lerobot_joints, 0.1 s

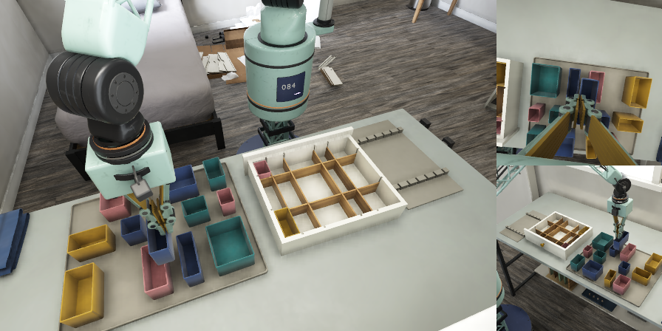R joints 40 46 90 -1 43 -39, 687 -564 178, 1 -2 -100, -1 -100 2, 2. Torso joints 150. Camera 1054 -462 713, -64 18 -75, 32 95 -5
{"j1.pos": 40.4, "j2.pos": 45.6, "j3.pos": 89.9, "j4.pos": -0.7, "j5.pos": 43.1, "j6.pos": -39.3, "grip.pos": 1, "t1.pos": 149.9}

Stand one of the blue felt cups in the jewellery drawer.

{"j1.pos": 38.1, "j2.pos": 42.9, "j3.pos": 96.4, "j4.pos": 0.0, "j5.pos": 40.7, "j6.pos": -37.3, "grip.pos": 0, "t1.pos": 149.8}
